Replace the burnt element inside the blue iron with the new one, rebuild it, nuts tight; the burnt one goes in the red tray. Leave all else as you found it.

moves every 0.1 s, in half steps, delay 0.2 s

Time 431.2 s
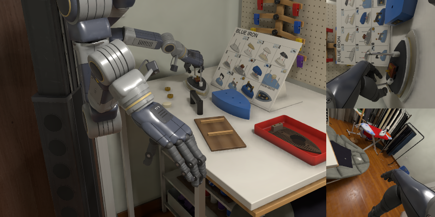C524 R501602403500600500588500452096t515488623i521606624m504606625r487607622l472604602e456603464 L530639660504576565400499507016t515475625i515431625m506457574r490460566l478461560e431578606

L498516499
L501510498
L498506499
hold
hold
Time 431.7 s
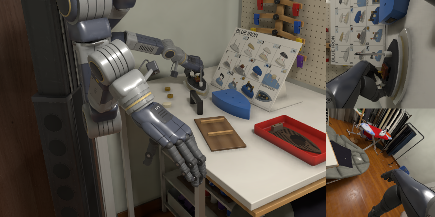C524 R501602403500600500588500452096t515488623i521606624m504606625r487607622l472604602e456603464 L530645660504576565400499507016t515475625i515431625m506457574r490460566l478461560e433581604

hold
Lt500501500
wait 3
Lt500495500i500503500
Li500504500
Lt500495500
Lt500495500i500504500
Lt500496500i500504500
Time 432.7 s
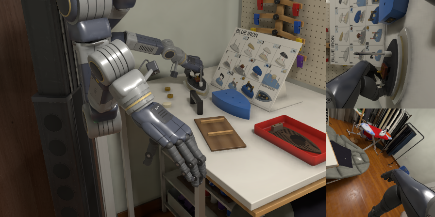C524 R501602403500600500588500452096t515488623i521606624m504606625r487607622l472604602e456603464 L530645660504576565400499507011t515472624i515434625m506457574r490460566l478461560e433581604

Lt500495500i500504500
Lt500495500i500504500
Lt500495500i500504500
Lt500499500i500501500
Lt501494498i501506498m500500499r500500499l501500499
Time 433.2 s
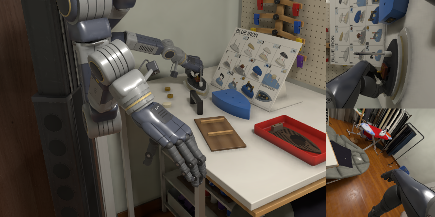C524 R501602403500600500588500452096t515488623i521606624m504606625r487607622l472604602e456603464 L530645660504576565400499507004t515466625i515438626m506457574r490460566l478461560e433581604

Lt501489496i502512496m500500497r500500497l501500497
Lt501486495i502514495
L497498501t501489496i502511496m500500497r500500497
L497492501t500493498i501508498m500500497r500500497l501500497
L500486500t500495498i501506498m500500497
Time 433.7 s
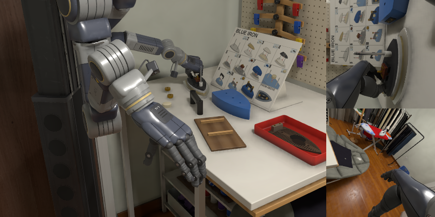C524 R501602403500600500588500452096t515488623i521606624m504606625r487607622l472604602e456603464 L530645661504576565400499507001t515464624i515439625m506456572r490460564l479461557e433581604

L501478498m500500497r500500497
L498470499m500500497l500499498
L498460499m500500497r499499498
L498452499
L498448499
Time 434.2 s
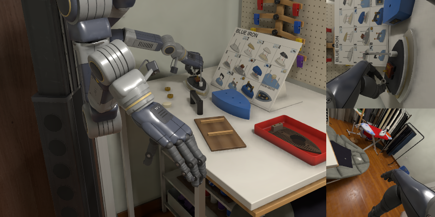C524 R502602403500600500588500452096t515488623i521606624m504606625r487607622l472604602e456603464 L530639661504576565400499507002t515465624i516440625m507456568r491460560l479461554e432579606

L498448499t501493499i501506499m500500499r500499499l500499499
L498450499
L498452499
L500456500
L500464500e497494503
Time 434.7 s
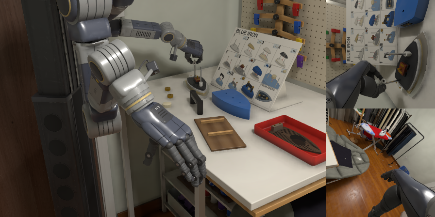C524 R501602403500600500588500452096t515488623i521606624m504606625r487607622l472604602e456603464 L530625661504576565400499507002t515465624i516439626m507456566r490459558l479459553e429572610

L498480499
hold
hold
hold
L499498502490490491500
L499496502483480482500
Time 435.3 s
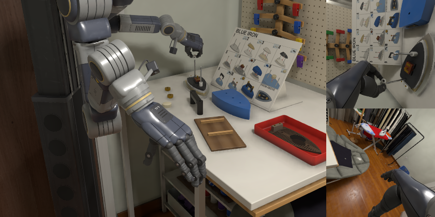C524 R501602403500600500588500452096t515488623i521606624m504606625r487607622l472604602e456603464 L530619661504576565400499507002t515465625i516439626m507456566r490459558l479459553e427570612

L497494503479476479500
L499494504479476479500
L499494504479476479500
L497494503481476480500
L497496503481476480500
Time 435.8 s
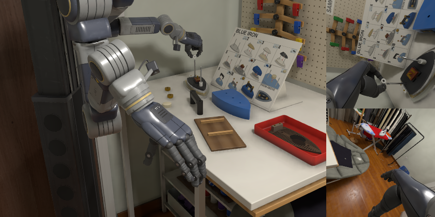C524 R501602403500600500588500452096t515488623i521606624m504606625r487607622l472604602e456603464 L530619661506584554402514489002t515465625i516439626m507456566r490459558l479459553e428575606

L497496503479476479500
L497496503479476481500
L497496503481476481500
L497496503481478480500
L497496503479478479500
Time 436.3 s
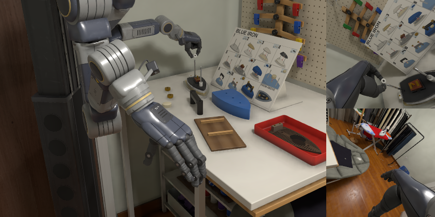C524 R501602403500600500588500452096t515488623i521606624m504606625r487607622l472604602e456603464 L530618662512591539411528463002t515465625i516439626m507456566r490459558l479459553e431583598

L496496505479476479500
L497496503479476481500
L497498503481476481500
L497498503481476480500
L496498505479476479500
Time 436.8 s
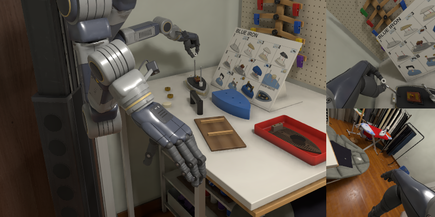C524 R501602403500600500588500452096t515488623i521606624m504606625r487607622l472604602e456603464 L530617662524594524429534438002t515465625i516439626m507456566r490459558l479459553e435590591

L494498505479476479500
L494500505481478481500
L497500503481478481500
L497502503479476479500
L494502505479476479500
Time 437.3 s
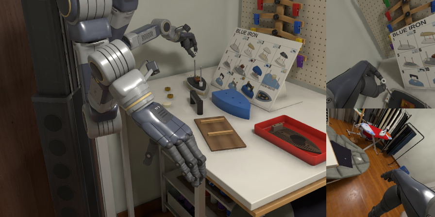C524 R501602403500600500588500452096t515488623i521606624m504606625r487607622l472604602e456603464 L530617663538592513452531418002t515465625i516439626m507456566r490459558l479459553e442595583

L495502503481476480500
L497502503481476481500
L497502503479476481500
L496502501479478479500
L496504501479478479500
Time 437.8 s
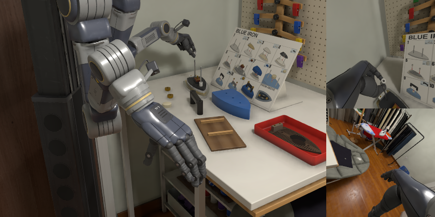C524 R501602403500600500588500452096t515488623i521606624m504606625r487607622l472604602e456603464 L530618664553585506478521405002t515465625i516439626m507456566r490459558l479459553e450600575

L497504503479476481500
L497504503481476481500
L496502501481476480500
L496502501479476479500
L496502501481478481500
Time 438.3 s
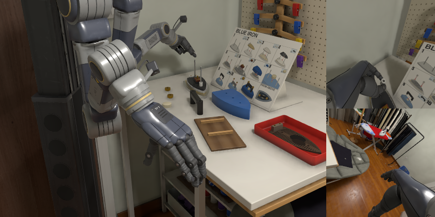C524 R502602403500600500588500452096t515488623i521606624m504606625r487607622l472604602e456603464 L530618665568574504502503400002t515465625i516439626m507456566r490459558l479459553e458602570

L498502499488488490500
L498500499497496497500
hold
hold
L498504499
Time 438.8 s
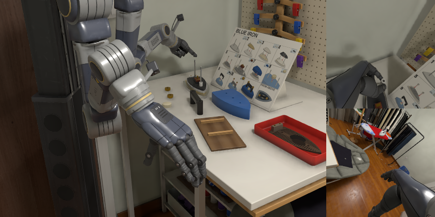C524 R502602403500600500588500452096t515488623i521606624m504606625r487607622l472604602e456603464 L530619665576565506517489402002t515465625i516439626m507456566r490459558l479459553e462602567

L496510501502502501500
L496512499
L498510499
L498510499
L498510499
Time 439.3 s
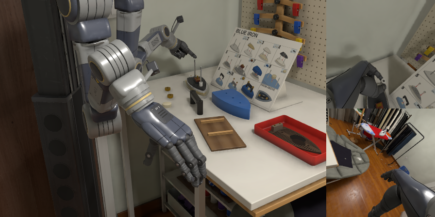C524 R502602403500600500588500452096t515488623i521606624m504606625r487607622l472604602e456603464 L529621665576565506516489402002t515465625i516439626m507456566r490459558l479459553e464602566

L498510499
L497510501
hold
hold
hold
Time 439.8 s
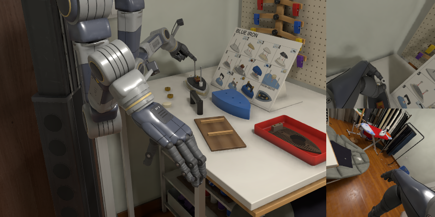C524 R502602403500600500588500452096t515488623i521606624m504606625r487607622l472604602e456603464 L529624665576565506516490402002t515465625i516439626m507456566r490459558l479459553e465603564

L498504499
L498510499
L498512499
L498510499
L498510499
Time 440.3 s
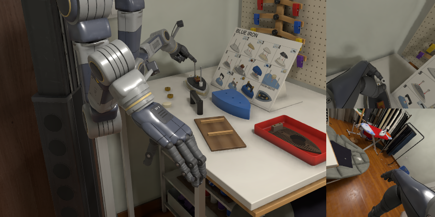C524 R502602403500600500588500452096t515488623i521606624m504606625r487607622l472604602e456603464 L529625665576565506516489402002t515465625i516439626m507456566r490459558l479459553e466603564

L498510499
L498506499
Lt502495498r500499500
hold
hold
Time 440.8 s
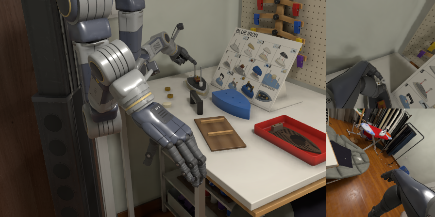C524 R502602403500600500588500452096t515488623i521606624m504606625r487607622l472604602e456603464 L529628665576565506516489402002t515465625i516439626m507456566r490459558l479459553e467603563

L498510499
L498520499
L498526499
L498530499
L498532499t500495499i501507498
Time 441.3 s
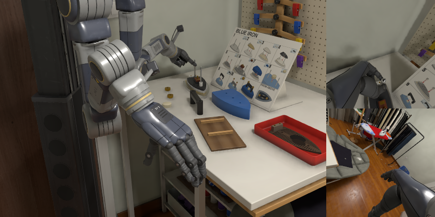C524 R502602403500600500588500452096t515488623i521606624m504606625r487607622l472604602e456603464 L529631665576565506516490402002t516465624i516439626m507456565r490458558l479459553e468603562

L498532499
L498530499
L498530499
L497526501
L498518499
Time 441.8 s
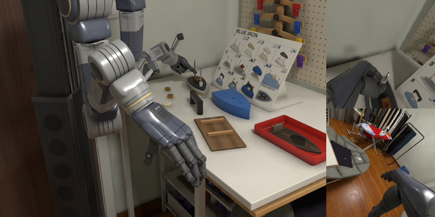C524 R502602403500600500588500452096t515488623i521606624m504606625r487607622l472604602e456603464 L529640665576565506516490402002t516465624i516439626m507456565r490458558l479459553e469603562

L498514499
L498510499
hold
L498500499t499494499
hold
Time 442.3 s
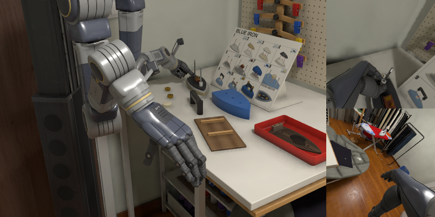C524 R502602403500600500588500452096t515488623i521606624m504606625r487607622l472604602e456603464 L529644665576565506516490402002t516465624i516439626m507456565r490458558l479459553e467603563

hold
Lt500495498i500505498
Lt500499499i500502499
L500498500t500501500i500499500
Lt500502500i500498500
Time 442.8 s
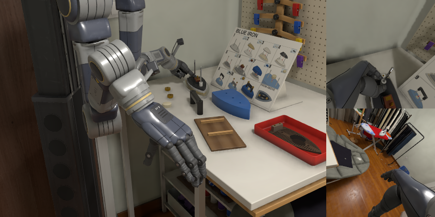C524 R502602403500600500588500452096t515488623i521606624m504606625r487607622l472604602e456603464 L529644665576565506516489402003t515465625i516439625m507456565r490458558l479459553e468603563

L498496499t501503500i500497500
L496496501t501504500i500496500
L485494500t500508500i500494500m500500502r500500502l500501502
L471490497m500500504
L463484497i499497500m500500505r500503504l500501505e543498478
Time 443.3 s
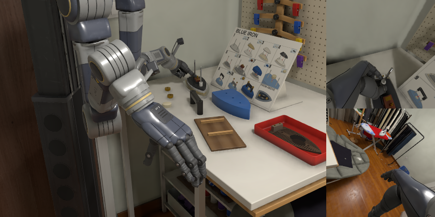C524 R502602403500600500588500452096t515488623i521606624m504606625r487607622l472604602e456603464 L529644665576565505516490402009t516470625i516435625m507456565r490458558l479459553e467603563

L461474496t500501500m500500506r500502504l500501504
L468448496m500500502l500501504
L475422499m500500502r500500502l500500502
L485406495m500500502r500500502l501500502
L493404487
